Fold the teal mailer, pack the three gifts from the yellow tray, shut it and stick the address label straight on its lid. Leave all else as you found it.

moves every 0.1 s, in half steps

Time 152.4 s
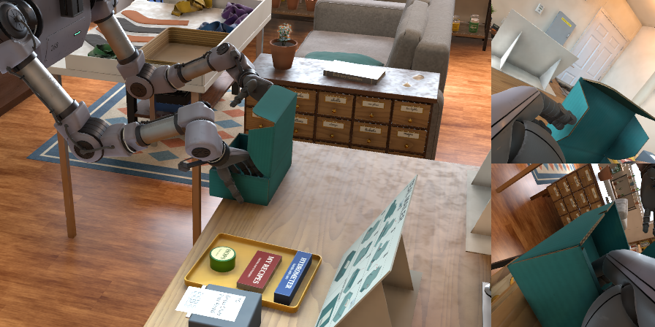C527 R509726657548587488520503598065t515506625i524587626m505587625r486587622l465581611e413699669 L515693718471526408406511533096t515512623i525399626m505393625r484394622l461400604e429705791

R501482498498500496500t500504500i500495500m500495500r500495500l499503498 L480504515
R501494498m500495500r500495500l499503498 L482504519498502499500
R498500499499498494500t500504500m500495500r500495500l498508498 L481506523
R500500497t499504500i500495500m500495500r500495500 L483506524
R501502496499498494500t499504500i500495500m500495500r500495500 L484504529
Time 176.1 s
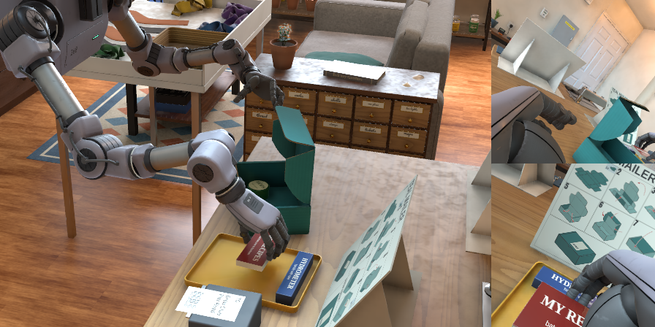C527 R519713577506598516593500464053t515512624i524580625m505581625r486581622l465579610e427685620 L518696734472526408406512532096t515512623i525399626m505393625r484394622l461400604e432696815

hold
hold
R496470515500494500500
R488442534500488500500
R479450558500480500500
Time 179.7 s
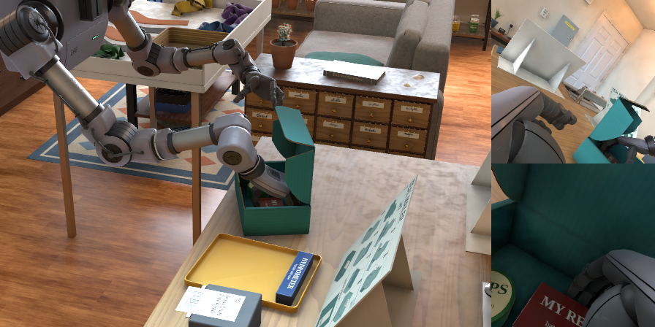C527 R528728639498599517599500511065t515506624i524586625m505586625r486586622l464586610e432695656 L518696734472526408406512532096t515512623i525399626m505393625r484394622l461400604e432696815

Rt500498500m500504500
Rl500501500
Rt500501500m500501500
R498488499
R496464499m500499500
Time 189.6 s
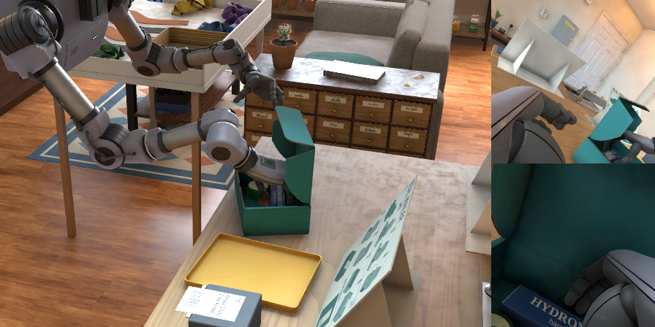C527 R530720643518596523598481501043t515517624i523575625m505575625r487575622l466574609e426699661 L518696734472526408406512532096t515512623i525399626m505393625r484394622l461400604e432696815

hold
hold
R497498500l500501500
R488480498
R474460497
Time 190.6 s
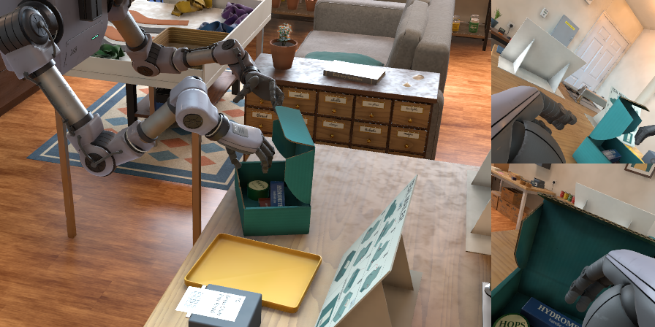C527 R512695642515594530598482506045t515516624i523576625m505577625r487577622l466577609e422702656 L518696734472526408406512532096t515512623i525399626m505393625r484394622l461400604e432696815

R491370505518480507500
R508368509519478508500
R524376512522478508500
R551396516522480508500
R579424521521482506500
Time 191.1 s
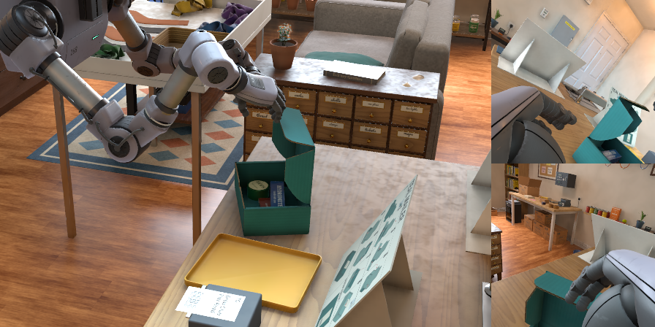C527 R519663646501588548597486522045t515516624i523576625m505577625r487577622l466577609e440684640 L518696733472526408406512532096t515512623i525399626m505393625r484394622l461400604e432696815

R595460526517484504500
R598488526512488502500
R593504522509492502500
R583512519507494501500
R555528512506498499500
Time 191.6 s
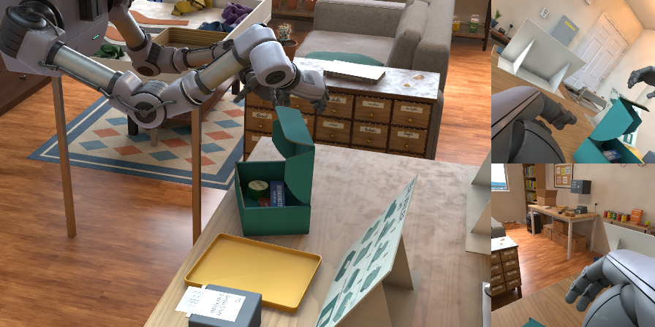C527 R543662652493582557594487531045t515516624i523576625m505577625r487577622l466577609e455662642 L518696734472526408406512532096t515512623i525399626m505393625r484394622l461400604e432696815

R526538506501500498500
R510528503
hold
hold
hold
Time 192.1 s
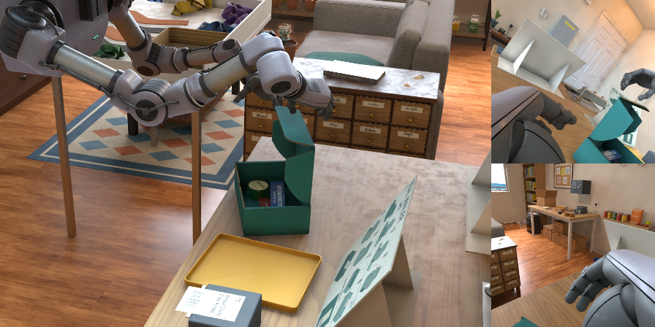C527 R545666653494582557594486530045t515516624i523576625m505577625r487577622l466577609e456662643 L518696734472526408406512532096t515512623i525399626m505393625r484394622l461400604e432696815

R497508500t500499500i500502500m500502500r500502500l500502500
R493514499t500495500i501506500m500505500r500505500l499505500
R476518498t500494500m500506500r499506500
R457520496l499504500
R448526494502500501500i500502500
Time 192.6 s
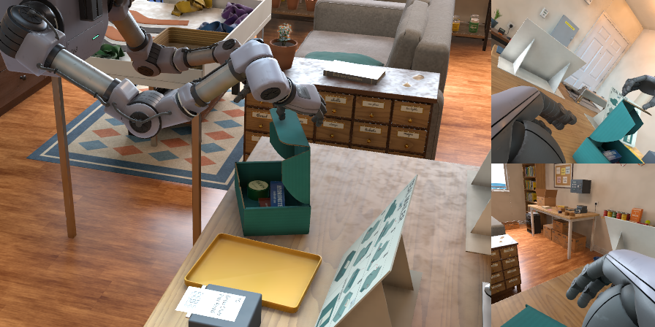C527 R538670652494582557594486530055t515512624i524582625m505583625r486583622l464583609e452669643 L518696734472526408406512532096t515512623i525399626m505393625r484394622l461400604e432696815

R450530495
R453534495
R457536496
R460538495
R461542497501498498500
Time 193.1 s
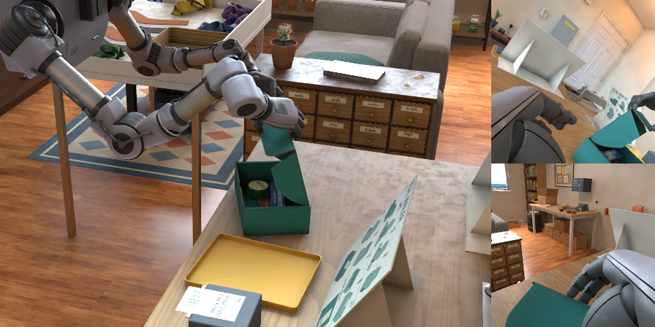C527 R527679651494582557594486530058t515510624i524584625m505584625r486583622l464583609e442682641 L518696734472526408406512532096t515512623i525399626m505393625r484394622l461400604e432696815

R466546498
R468550497500500497500i500498500
R474552497499500494500
R476556498502500491500i500498500m500498500
R481556498503500484500i500498500
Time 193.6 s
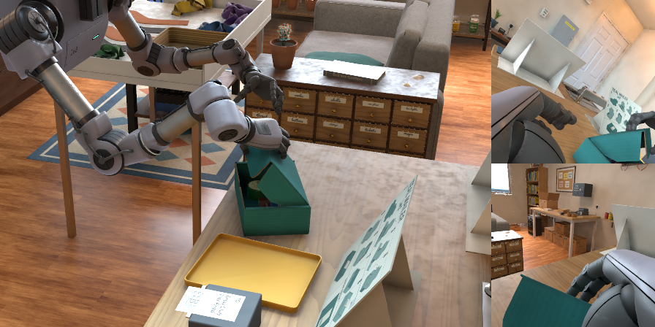C527 R519693650500582558593479530060t515508624i524583625m505584625r486585622l464583609e431693641 L518696734472526408406512532096t515512623i525399626m505393625r484394622l461400604e432696815

R483556499502500476500t500505500i500498500m500499500l501497500
R486542499503500474500t500510500i500497500m500498500r500499500l501495500
R486530499504500480500m500499500
R486526499503500484500i500497500m500498500l500499500
R486526499501500486500i500497500m500497500l500499500
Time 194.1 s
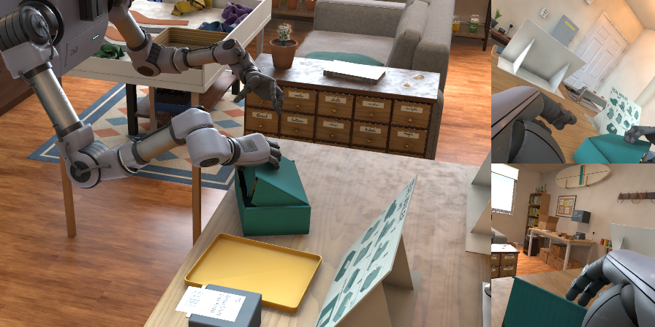C527 R515702650517579559586459530053t515513625i523580625m505584625r486585622l465581609e417701639 L518696734472526408406512532096t515512623i525399626m505393625r484394622l461400604e432696815

R487524500502500488500t500504500i500498500
R490522500502500494500
R494514498t500501500r500499500
hold
R500504500t500501500i500501500r500499500
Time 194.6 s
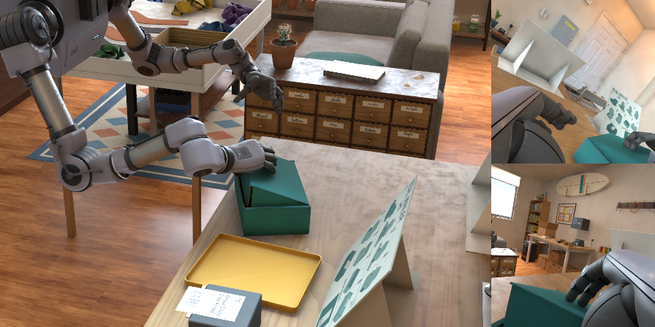C527 R514705649520577560584455530053t515513625i523578625m505583625r486586622l465581609e412703638 L518696734472526408406512532096t515512623i525399626m505393625r484394622l461400604e432696815

Rt500501500m500498500
R498504499499502502500r500499500
R494502492496504502500t499501500
R487502484493504502500r500499500
R482502478492504504500r500499500
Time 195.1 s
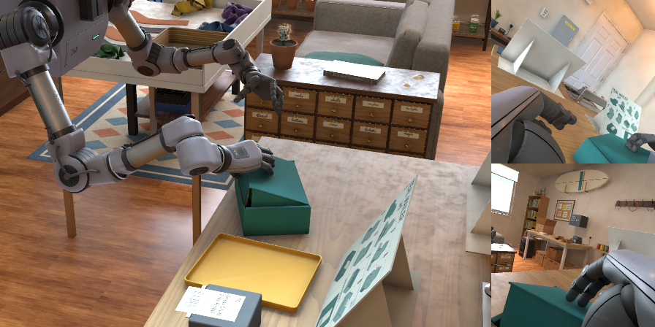C527 R512705647521580557585457530053t515513625i523579625m505584626r486586622l465581609e410704638 L518696734472526408406512532096t515512623i525399626m505393625r484394622l461400604e432696815

R480504481494504508500t500498500i500503500m500499500r500497500l500500501
R480510489494504513500i500504500
R484516494496502517500m500499499r500496500l500501500
R487518500499500514500l500502500
R491518498498500512500r500495500
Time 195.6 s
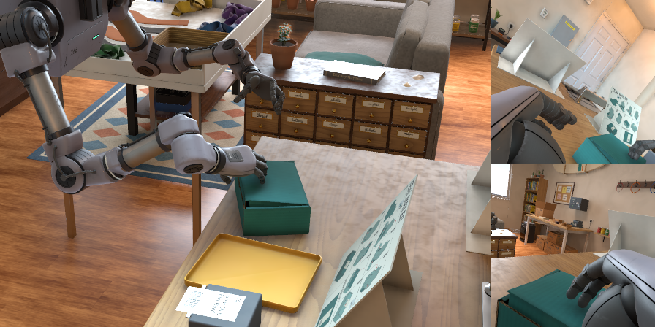C527 R507709645513584553590468529056t515511625i524583625m505582625r486585622l464583610e409704637 L518696734472526408406512532096t515512623i525399626m505393625r484394622l461400604e432696815

R493520499500500510500m500501500r500495500
R494518501500500510500r500495500
hold
hold
hold
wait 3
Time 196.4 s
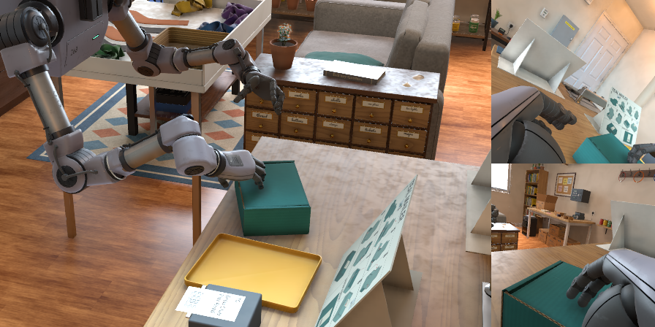C527 R506711645509585553591472529057t515511625i524583625m505583625r486583622l464583610e409704637 L518696734472526408406512532096t515512623i525399626m505393625r484394622l461400604e432696815

R499490502
R500476500
R501466498r500501500
R501466498r500503500
R500478500
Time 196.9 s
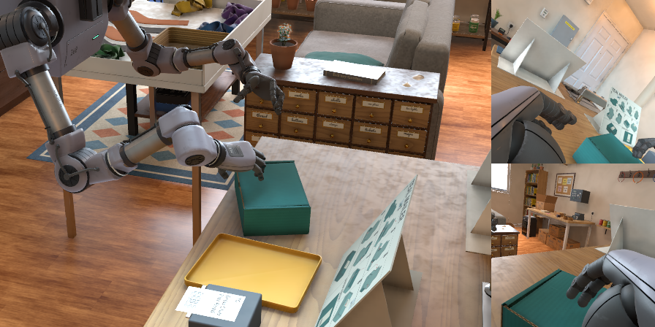C527 R506704645508585553592473529057t515511625i524583625m505583625r486582622l464583610e411703636 L518696734472526408406512532096t515512623i525399626m505393625r484394622l461400604e432696815

hold
hold
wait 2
Rt500497500i500503501m500501501r500499500
Rt500490500i501507501m500507501r501485495l501496500
Rt501486500i502516500m500515501r503468480l506473493
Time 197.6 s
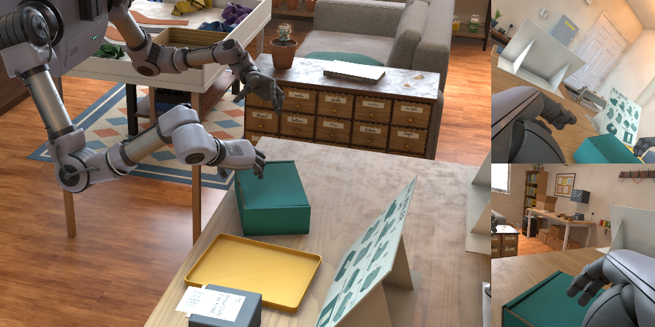C527 R506704645508585553592473529067t515506625i524588626m505587626r487574619l465581610e411703636 L518696734472526408406512532096t515512623i525399626m505393625r484394622l461400604e432696815

Rt501484500i502516499m500520500r503460457l509457474
Ri501512499m500516499r502472454l507461453
Rt500490498m500509499
Ri500504499
Rr500500494l500501492
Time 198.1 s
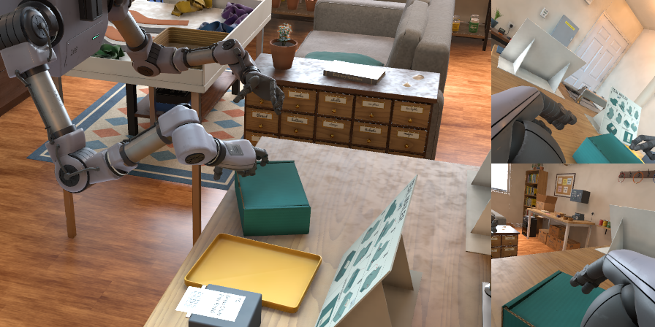C527 R506704645508585553592473529096t515489623i526604625m505606625r489539570l473536563e411703636 L518696734472526408406512532096t515512623i525399626m505393625r484394622l461400604e432696815

Rr500501496
Lt517491502i501489496m500497499
Lt548461497i502478490m500485497r499493497l499496498
Lt560431479i504466479m500473492r498484493l498490493
Lt540411459i504470477m500463482r497473487l496484487
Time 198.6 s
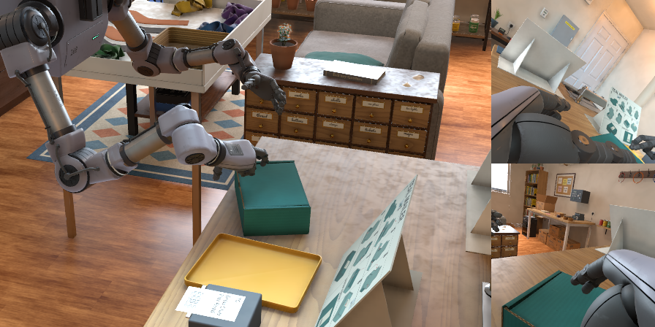C527 R506704645508585553592473529096t515488623i526605624m505606625r489540567l473537560e411703636 L518696734472526408406512532079t571466615i528373613m505373621r483383618l460395601e432696815

Lt497416453r497469479l496483485
Lt478446468i501491491m500485489
Lt479476487i501495495m500493493
Lt490494498i501494493m500495495r500496496
R499498494498504499500t500507502i500499501m500498500 L501500496500502497500t496498500m500495496l499496496
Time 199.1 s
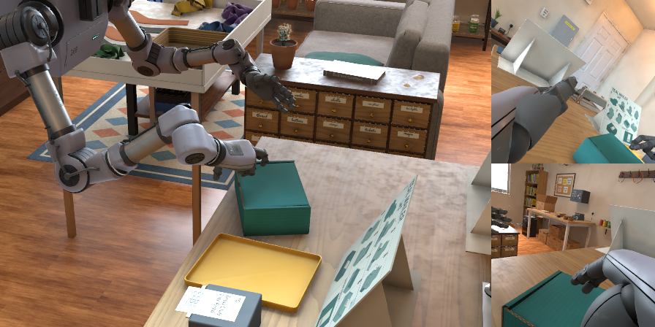C527 R506704645508585553592473529096t515488623i526605624m505606625r489540567l473537560e411703636 L518696734472526408406512532029t558397575i530359600m505349603r480355598l457382591e432696815

R497490466495522488500t500510501i500495501m500495500 L506498479506512484500
R494480435491540477500t500513501i499492501m500492500 L513496462510524469500i500500499m500499499r500500499
R490474417492548472500t500512500i499491500m500490500 L515494450511530465500m500500499r500501500l500500499
R488472410493552468500t500511500i499494499m500489500 L516494449512532463500m500498498r500500499l500500499
R480476401494550467500t499511500m500489500 L518494450512530463500i500496495m500498497
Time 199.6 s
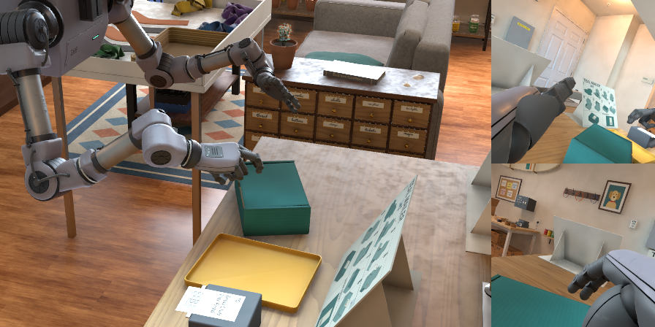C527 R505698624546581536588453495072t516506624i525592626m505593625r489540567l473537560e395706630 L521695723461544419423533555027t556396575i530361603m505348604r480356597l457382590e444700800

R469482392492548465500t499511500i500496499m500489500 L517494451512530463500l499497496
R460488385489544466500t500512500i499493500m500489500 L514496452512530463500
R452492378485538465500t500511500i499491500m500488500 L515494450513530462500
R448496377478524467500t500509500i499490500m500488500 L515494450513530462500
R447500382472512472500t500502500i499490500m500489500 L514494452511530465500
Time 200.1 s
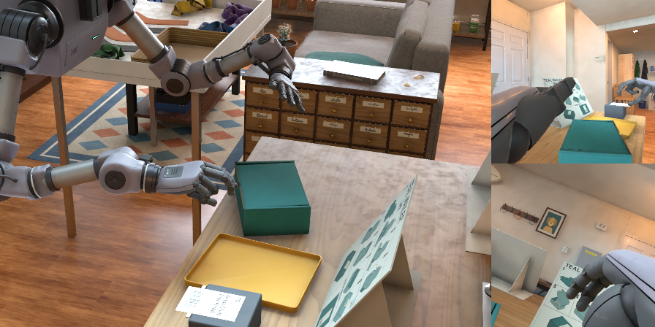C527 R494694591576565507565427480042t515521624i524581626m505575625r489540567l473537560e367698614 L525695710460566437457547577027t556396575i530360601m505349605r480355597l456381589e459697778

R456500402474504478500t500502500i499489500m500495500 L512496460510524472500
R467502427480500484500t500502500i499495500m500497500 L508496471508518478500
R472504436483500486500i499494500 L506496477506516479500
R471506432483500486500i500497499m500497499r500500499l500500499 L507498475506516479500
R461504406485502477500t501506499i500494499m500496499r500500498l500500498 L509496464509522474500
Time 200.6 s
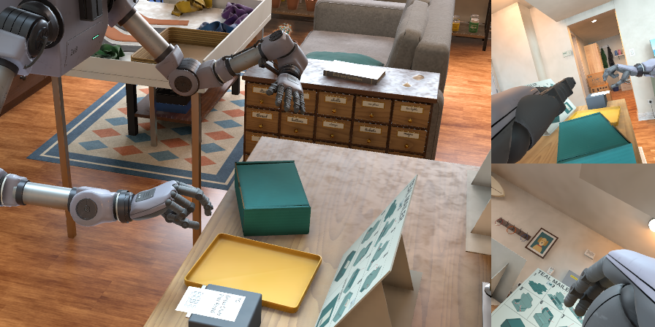C527 R485694569585552496552415495032t515523624i523571625m505569625r489540566l473537560e357686601 L528695702466579449483548586027t556396575i530360601m505349605r480355597l456381589e466692765

R451504383490506468500t500501500i500498500m500499500r500500499l500501500 L511496455512526466500
R448506374492506465500m500501500 L512496450512528463500
R454510379494504467500r500500501l500500501 L511496452512530463500
R461514390498504470500t500498500m500501500 L511494455511530465500
R471512406501506477500t500499500 L510494459511526468500
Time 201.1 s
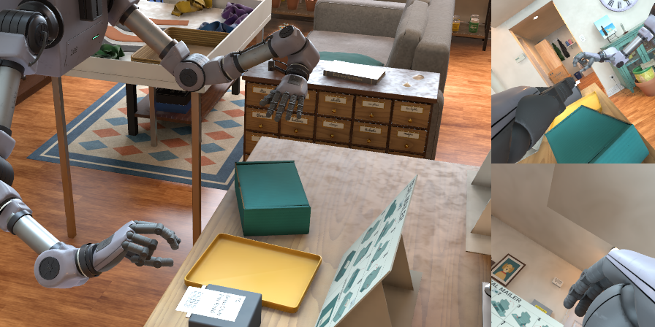C527 R473695537596525490525403498030t515524624i522570626m505570625r489540566l473538560e369687600 L532694690483592465523538590027t556396575i530360601m505349605r480355597l456381589e473681747

R483508442501504486500 L506498474508516478500
R495504481
R500504497 L499500502501502498500
hold
hold
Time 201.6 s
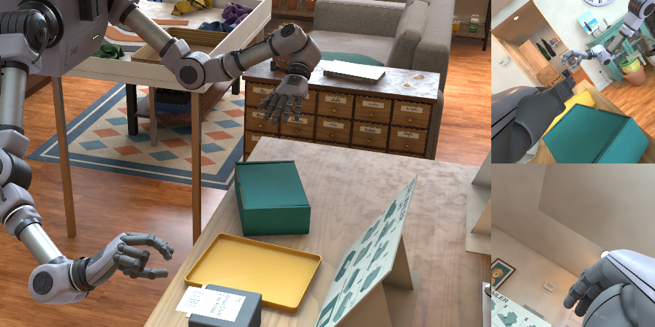C527 R471696532597521489521402498031t515524624i522570626m505570625r489540566l473538560e379688599 L532694688488594469530534589027t556396575i530360601m505349605r480355597l456381589e474678742

hold
hold
R500504500 L500504500
R500514500e497514500 L500514500e500514500
R500530500e494532501 L500530500e500532500
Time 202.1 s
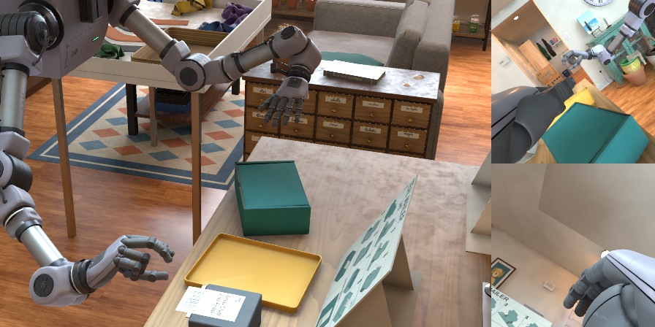C527 R471698532597521489521402498031t515524624i522570626m505570625r489540566l473538560e379689599 L532697688488594469530534589027t556396575i530360601m505349605r480355597l456381589e474679742

R500544500e499544502 L499544502e500544500
R500552500e506546502 L500552500e499546502
R500554500e509546502 L501554498e499546502
R500544500e502542501 L500544500e499542502
R500536500e493540499 L500536500e500542500
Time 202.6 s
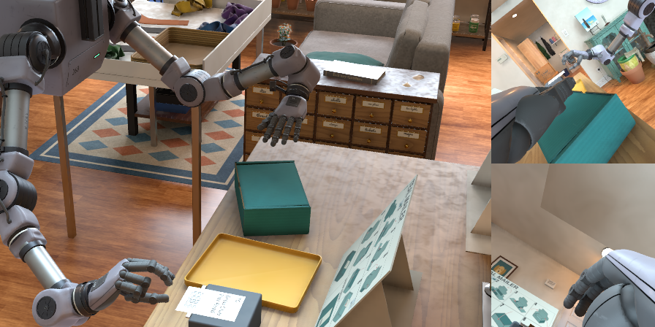C527 R471711532597521489521402498031t515524624i522570626m505570625r489540566l473538560e380701600 L532710688487594469530534589027t556396575i530360601m505349605r480355597l456381589e473691742

R500522500e487532497 L500522500e503532500
hold
hold
hold
hold
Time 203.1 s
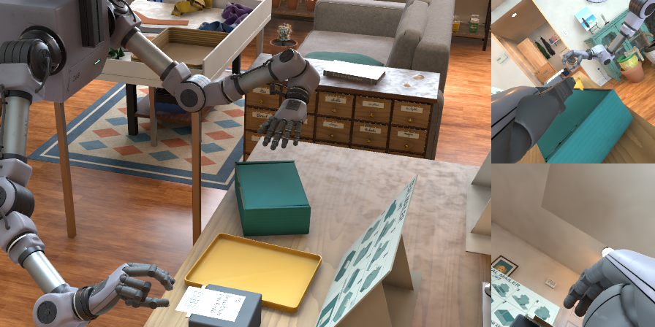C527 R471713532597521489521402498031t515524624i522570626m505570625r489540566l473538560e379705599 L532711688488594468530534589027t556396575i530360601m505349605r480355597l456381589e474695742

R500502500
R508502496
R522502492500502500500
R533504491
R533502491
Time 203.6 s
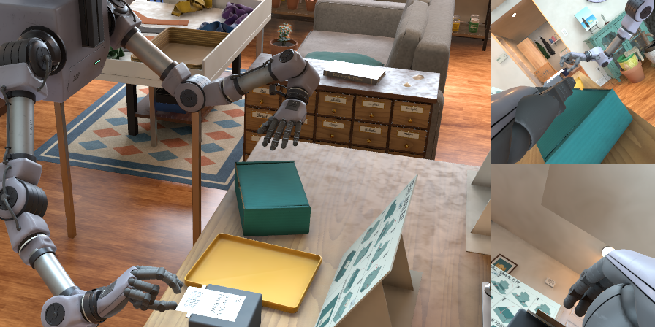C527 R476714531597521488520402498031t515524624i522570626m505570625r489540566l473538560e386705600 L532712688488594469530534589027t556396575i530360601m505349605r480355597l456381589e474695742

R529500490
R525502492
R521502494
hold
hold
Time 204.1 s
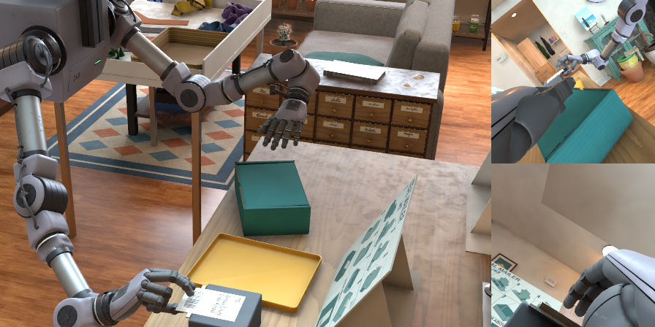C527 R481714529597521488520402497031t515524624i522570626m505570625r489540566l473538560e397702599 L532711688488594469530534589027t556396575i530360601m505349605r480355597l456381589e474695742

hold
hold
Rt500503500i500496500m500498501
Rt500505500i499494500m500496501
Rt500505500i499494500m500495500
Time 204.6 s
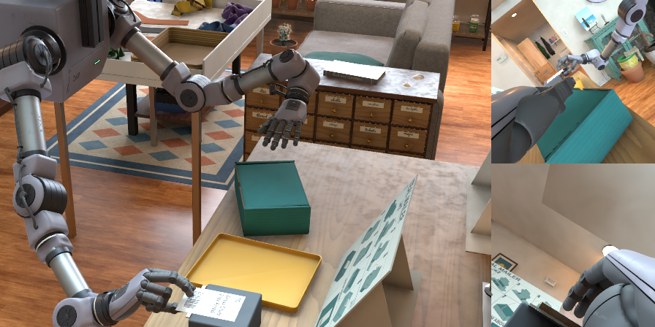C527 R481714529597521488521402497024t515527624i522565626m505567626r489540566l473538560e397702599 L532712688488594469530534589027t556396575i530360601m505349605r480355597l456381589e474695742

Rt500505500i499494500m500494500
Rt500504500i499494500m500494500
Rt500504500i499493500m500495500
Rt500504500i499493500m500494500
Rt500504500i499493500m500494500
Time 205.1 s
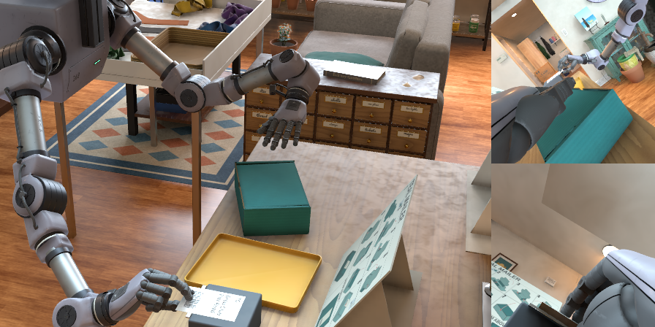C527 R481714529597521488521402497009t515533624i521556626m505559626r489540566l473538560e397702599 L532712688488594469530534589027t556396575i530360601m505349605r480355597l456381589e474695742

Rt500504500i499494499m500494500
Rt500505500i500497499m500494499
R500500500t500505500m500495500
Rt500505500m500499499
R497498500t500505500
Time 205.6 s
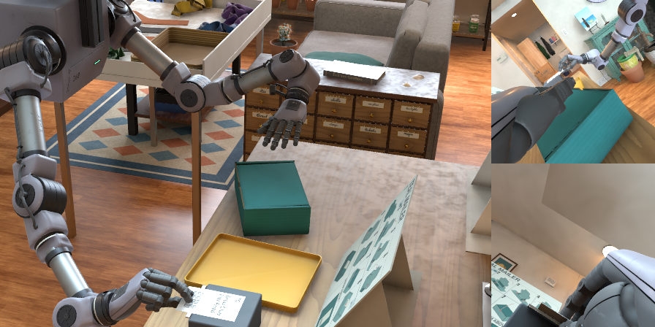C527 R481713529597521488521402498000t515539625i521554626m505554626r489540566l473538560e397702599 L532712688488594469530534589027t556396575i530360601m505349605r480355597l456381589e474695742

R497488500t500502499i500497499m500497498
R494476501t501508497i500495498m500494498r500500498l500500498
R490466502t501513495i499492497m500492497r500500497
R481460505t502515494l500500497
R478454505r500500497
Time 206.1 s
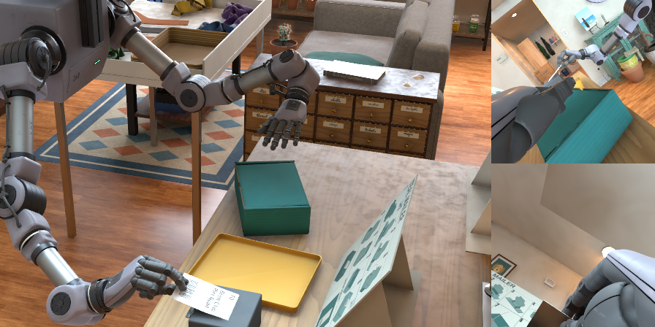C527 R478705530597521488521402497000t515540624i521552625m505551625r489540563l473538557e386703598 L532712688487594468530534589027t556396575i530360601m505349605r480355597l456381589e474695742

R483458504i499493498r500500497l500500498
R493478505m500494497l500500498
Ri499492497r500500497l500500498
Rl500500498
R500500500r500501497l500501498
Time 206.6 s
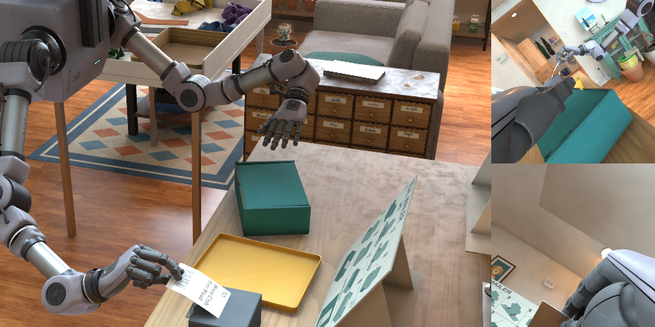C527 R477701531597521488521402497000t515540624i521551625m505551625r489540559l473538554e378702596 L532712688488594469530534589027t556396575i530360601m505349605r480355597l456381589e474695742

R498490509
R497470532500496500500
R506464559500494500500i499493497r500501498l500501498
R518476579500492500500
R528488592500490500500
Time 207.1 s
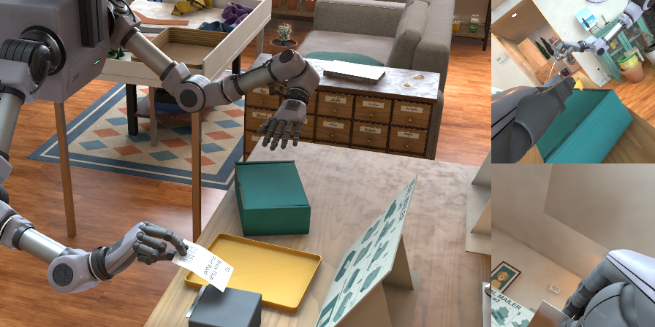C527 R479695545598521493521402498000t515540624i521552625m505551625r488542556l472539552e367700595 L532712688487594468530534589027t556396575i530360601m505349605r480355597l456381589e474695742

R532492596500490500500
R534494595500490500500r500501500l500501499
R532494593500490500500
R532496593500490500500
R532498591500490500500
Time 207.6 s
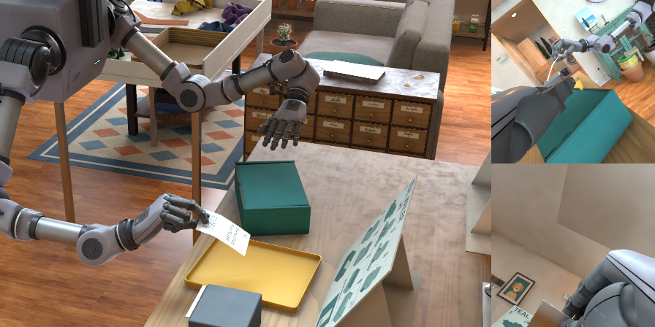C527 R488694571598521501521402500000t515540624i521552625m505551625r488543556l472540551e364706602 L532712688487594469530534589027t556396575i530360601m505349605r480355597l456381589e474695742

R533500589500488500500
R533500586500488500500
R534502585500490500500
R534504585500490500500
R534504585500490500500
